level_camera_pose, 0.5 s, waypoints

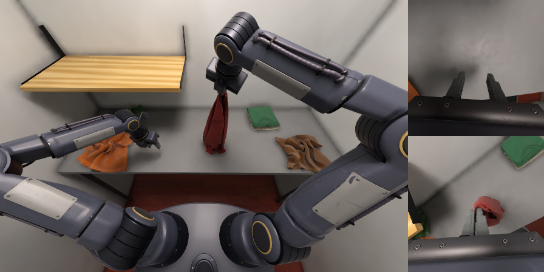R 65 290 433, 0 86 51, 87 25 -43, 3. L -255 580 387, 12 98 16, 98 -9 -17, 41. Base. Head 0 52. Camera 1469, 0 79 61, 100 0 0
R516573358500586551587525457003 L436645347512598516598491483041 B500500500 E500500

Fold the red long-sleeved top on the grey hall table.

R517572360501585552598509483000 E501499
